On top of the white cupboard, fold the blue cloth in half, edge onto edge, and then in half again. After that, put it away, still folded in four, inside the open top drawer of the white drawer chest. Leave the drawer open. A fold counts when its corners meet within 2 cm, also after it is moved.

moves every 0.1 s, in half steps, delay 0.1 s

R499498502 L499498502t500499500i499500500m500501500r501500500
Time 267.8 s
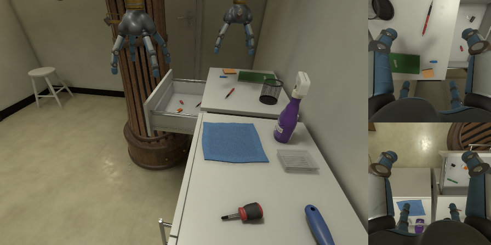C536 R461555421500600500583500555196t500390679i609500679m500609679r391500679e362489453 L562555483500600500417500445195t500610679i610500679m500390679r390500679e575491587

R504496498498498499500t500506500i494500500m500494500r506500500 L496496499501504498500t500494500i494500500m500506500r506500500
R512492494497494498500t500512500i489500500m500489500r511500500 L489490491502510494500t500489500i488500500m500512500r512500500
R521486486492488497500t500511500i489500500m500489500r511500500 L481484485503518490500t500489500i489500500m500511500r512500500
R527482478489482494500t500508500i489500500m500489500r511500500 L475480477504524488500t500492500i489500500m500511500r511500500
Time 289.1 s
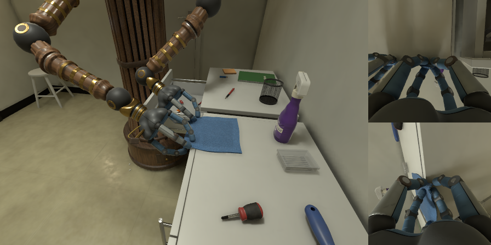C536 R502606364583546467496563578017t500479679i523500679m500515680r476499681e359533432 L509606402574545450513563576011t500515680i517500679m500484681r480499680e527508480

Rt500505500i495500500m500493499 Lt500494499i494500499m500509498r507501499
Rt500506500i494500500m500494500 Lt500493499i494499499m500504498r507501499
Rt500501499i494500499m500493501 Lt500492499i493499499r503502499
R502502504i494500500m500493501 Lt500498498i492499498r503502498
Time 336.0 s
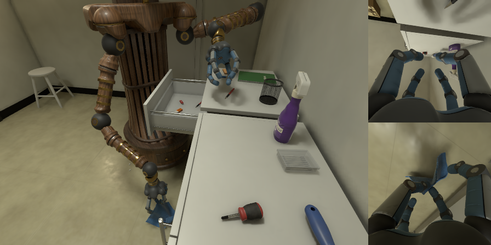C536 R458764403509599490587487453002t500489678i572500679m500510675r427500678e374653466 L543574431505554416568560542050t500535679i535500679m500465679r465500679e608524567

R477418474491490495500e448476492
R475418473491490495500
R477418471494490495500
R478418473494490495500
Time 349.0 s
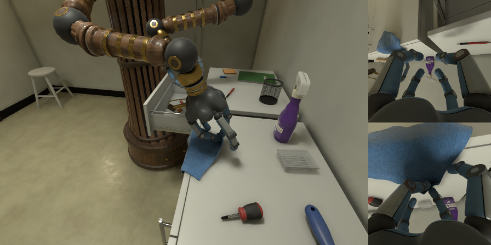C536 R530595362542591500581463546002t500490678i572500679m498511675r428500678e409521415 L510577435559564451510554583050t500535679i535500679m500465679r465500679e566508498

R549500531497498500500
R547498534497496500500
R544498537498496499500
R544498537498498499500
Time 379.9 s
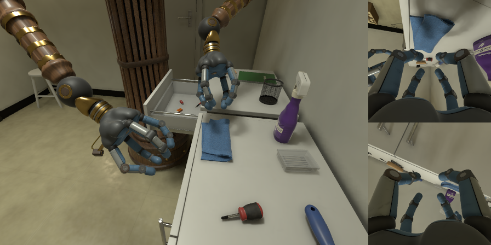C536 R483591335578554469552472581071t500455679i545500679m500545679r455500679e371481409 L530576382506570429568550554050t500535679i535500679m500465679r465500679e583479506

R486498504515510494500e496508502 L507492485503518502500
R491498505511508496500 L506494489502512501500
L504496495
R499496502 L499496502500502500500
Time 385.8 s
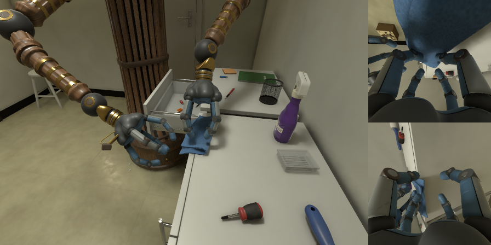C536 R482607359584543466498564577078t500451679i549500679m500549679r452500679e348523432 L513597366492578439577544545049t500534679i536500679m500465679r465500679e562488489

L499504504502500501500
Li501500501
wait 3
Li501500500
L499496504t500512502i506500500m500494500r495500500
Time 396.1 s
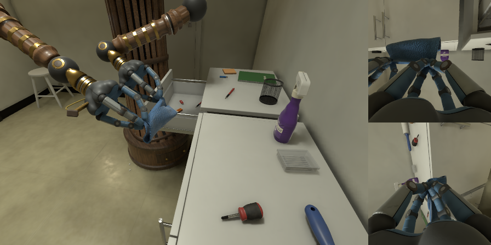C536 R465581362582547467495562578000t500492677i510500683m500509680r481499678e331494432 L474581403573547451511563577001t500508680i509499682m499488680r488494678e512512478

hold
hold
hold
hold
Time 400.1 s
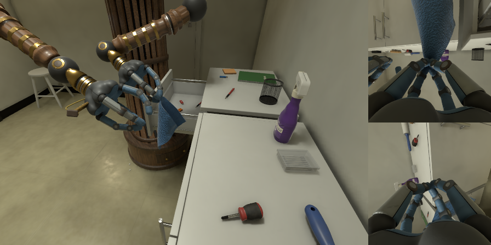C536 R465581362582547467495562578000t500494676i514501680m499510678r458500679e331494432 L474581403573547451511563577001t500508680i509499682m499488680r488494678e512512478

hold
hold
hold
hold
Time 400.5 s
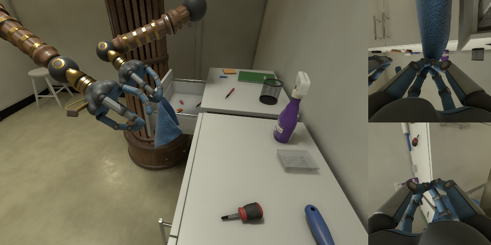C536 R465581362582547467495562578000t500494676i514501680m499510678r458500679e331494432 L474581403573547451511563577001t500508680i509499682m499488680r488494678e512512478

hold
hold
hold
hold
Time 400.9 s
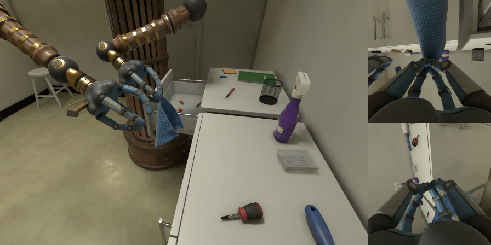C536 R465581362582547467495562578000t500494676i514501680m499510678r458500679e331494432 L474581403573547451511563577001t500508680i509499682m499488680r488494678e512512478

hold
hold
hold
hold
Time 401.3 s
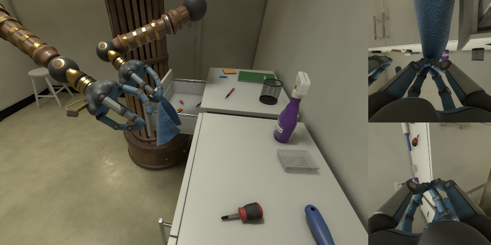C536 R465581362582547467495562578000t500494676i514501680m499510678r458500679e331494432 L474581403573547451511563577001t500508680i509499682m499488680r488494678e512512478

hold
hold
hold
hold
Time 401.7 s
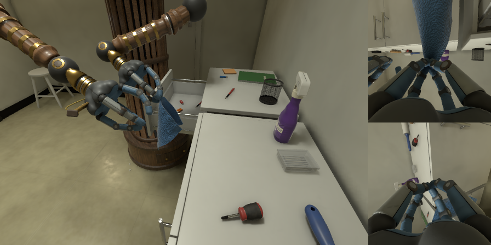C536 R465581362582547467495562578000t500494676i514501680m499510678r458500679e331494432 L474581403573547451511563577001t500508680i509499682m499488680r488494678e512512478

hold
hold
hold
hold
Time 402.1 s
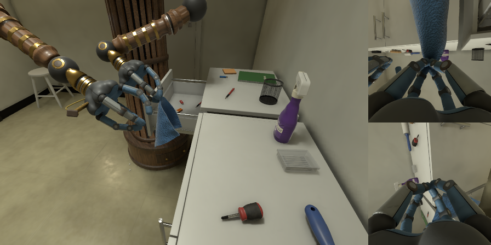C536 R465581362582547467495562578000t500494676i514501680m499510678r458500679e331494432 L474581403573547451511563577001t500508680i509499682m499488680r488494678e512512478

hold
hold
hold
hold
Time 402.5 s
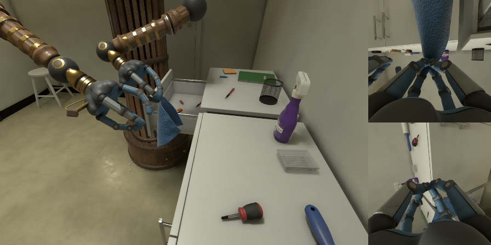C536 R465581362582547467495562578000t500494676i514501680m499510678r458500679e331494432 L474581403573547451511563577001t500508680i509499682m499488680r488494678e512512478

hold
hold
hold
hold
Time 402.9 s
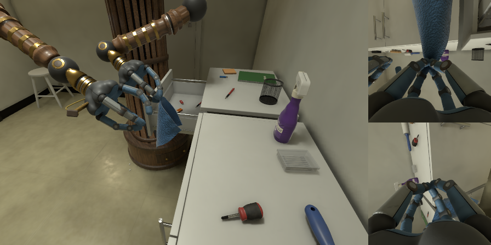C536 R465581362582547467495562578000t500494676i514501680m499510678r458500679e331494432 L474581403573547451511563577001t500508680i509499682m499488680r488494678e512512478

hold
hold
hold
hold
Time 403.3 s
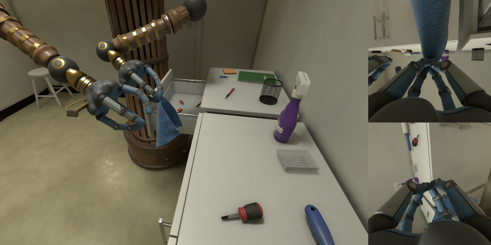C536 R465581362582547467495562578000t500494676i514501680m499510678r458500679e331494432 L474581403573547451511563577001t500508680i509499682m499488680r488494678e512512478

hold
hold
hold
hold
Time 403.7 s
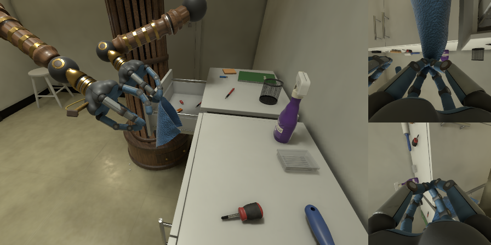C536 R465581362582547467495562578000t500494676i514501680m499510678r458500679e331494432 L474581403573547451511563577001t500508680i509499682m499488680r488494678e512512478

hold
hold
hold
hold
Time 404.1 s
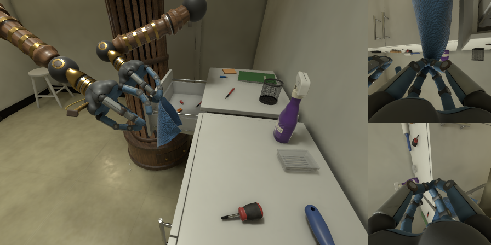C536 R465581362582547467495562578000t500494676i514501680m499510678r458500679e331494432 L474581403573547451511563577001t500508680i509499682m499488680r488494678e512512478

hold
hold
hold
hold
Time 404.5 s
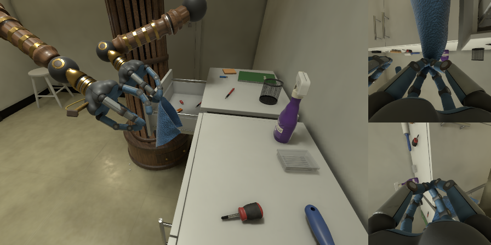C536 R465581362582547467495562578000t500494676i514501680m499510678r458500679e331494432 L474581403573547451511563577001t500508680i509499682m499488680r488494678e512512478

hold
hold
hold
hold
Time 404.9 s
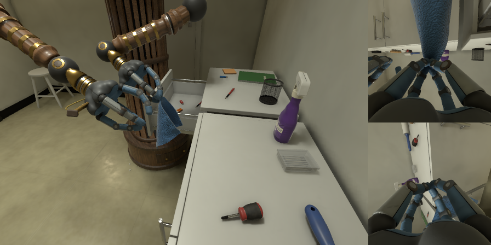C536 R465581362582547467495562578000t500494676i514501680m499510678r458500679e331494432 L474581403573547451511563577001t500508680i509499682m499488680r488494678e512512478

hold
hold
hold
hold
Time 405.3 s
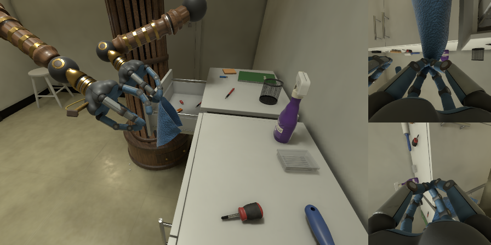C536 R465581362582547467495562578000t500494676i514501680m499510678r458500679e331494432 L474581403573547451511563577001t500508680i509499682m499488680r488494678e512512478

hold
hold
hold
hold
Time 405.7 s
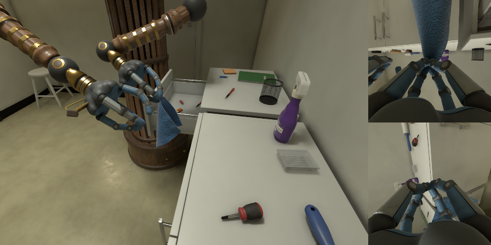C536 R465581362582547467495562578000t500494676i514501680m499510678r458500679e331494432 L474581403573547451511563577001t500508680i509499682m499488680r488494678e512512478

hold
hold
hold
hold
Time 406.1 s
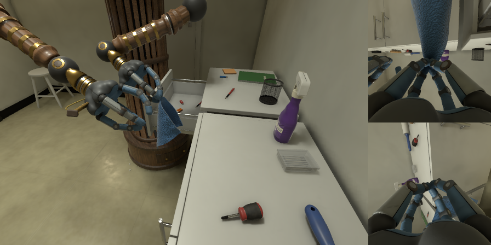C536 R465581362582547467495562578000t500494676i514501680m499510678r458500679e331494432 L474581403573547451511563577001t500508680i509499682m499488680r488494678e512512478

hold
hold
R505498494499500502500t500487502i506499498m501509500r520500500 L502484501500502500500
R511500483t500484502i511499499m501515501r517500500 L504470498502504501500
R516502477500500503500t500480502i516500499m500520501r508500499 L508452496502506504500e520468490
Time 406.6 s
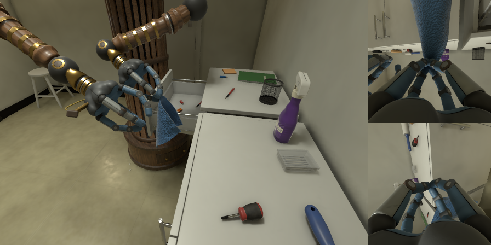C536 R466581361582548467495563578007t500487677i516500678m500513678r467500680e332493431 L474579403572548450512563577001t500508680i509499682m499488680r488494678e513512478

R515504474502500504500t500480501i519500501m500520501r493500499 L509438495502508504500
R517504472501500506500t500480501i519500501m500519501r485500500 L511422493502510504500
R517504472501500506500t500481500i519500500m500519500r482500500 L512410491505510504500e539446493
R517504472501500506500t500487500i514500500m500514500r486500500 L514400488506512505500e543436493
